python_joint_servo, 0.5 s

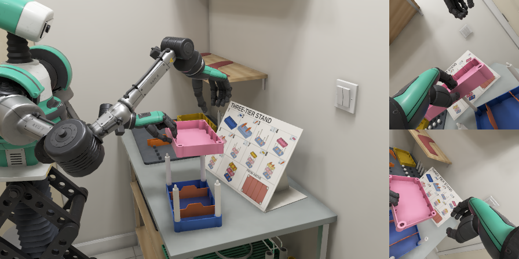R joints 75 50 -44 97 81 -76 -1, 553 -176 397, 12 10 -99, 75 64 16, 29, tips 15 25 124, 21 69 125, 4 69 125, -12 70 122, -28 72 109. L joints 22 7 -56 123 -44 -89 48, 448 -9 241, 57 13 -81, -82 -6 -58, 0, tips 16 -41 124, 23 -56 125, 8 -56 125, -10 -43 56, -22 -41 51. Torso joints 324. Base. Camera 380 -1168 694, 12 93 -34, 99 -14 -4
right.servo_j([1.305, 0.867, -0.775, 1.688, 1.418, -1.327, -0.014])
right.gripper.move(0.029)
right.move_thumb(0.015, 0.025, 0.124)
right.move_index(0.021, 0.069, 0.125)
right.move_middle(0.004, 0.069, 0.125)
right.move_ring(-0.012, 0.070, 0.122)
right.move_little(-0.028, 0.072, 0.109)
left.servo_j([0.376, 0.129, -0.975, 2.144, -0.765, -1.562, 0.846])
left.gripper.move(0.000)
left.move_thumb(0.016, -0.041, 0.124)
left.move_index(0.023, -0.056, 0.125)
left.move_middle(0.008, -0.056, 0.125)
left.move_ring(-0.010, -0.043, 0.056)
left.move_little(-0.022, -0.041, 0.051)
torso.move(0.324)
base.move(0.000, 0.000, 0.000)

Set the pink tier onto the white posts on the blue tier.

right.servo_j([1.304, 0.868, -0.776, 1.690, 1.418, -1.326, -0.013])
right.gripper.move(0.030)
right.move_index(0.021, 0.069, 0.126)
right.move_little(-0.027, 0.072, 0.109)
left.servo_j([0.392, 0.003, -1.111, 1.989, -0.839, -1.534, 0.914])
left.move_thumb(0.016, -0.055, 0.118)
left.move_index(0.022, -0.048, 0.121)
left.move_middle(0.005, -0.043, 0.117)
left.move_little(-0.021, -0.041, 0.051)
